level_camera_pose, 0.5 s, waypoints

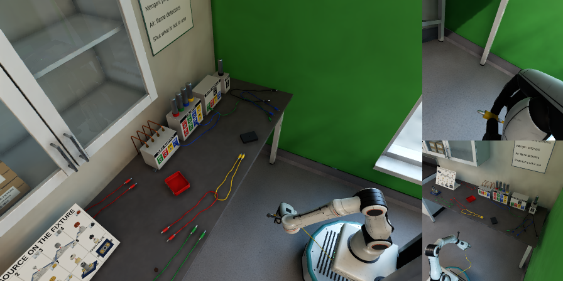R 314 1563 733, -21 97 10, 42 0 91, 0, tips 25 54 153, 26 82 155, 9 64 89, -14 61 80, -31 59 72. Base. Camera 2049, -5 73 68, 100 7 0
R579891433479597510542500591000t500500500i500500500m500500500r500500500l500500500 B500500500

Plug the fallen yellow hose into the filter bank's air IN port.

R575841430471595513543500591000t504528483i506473483l501500500
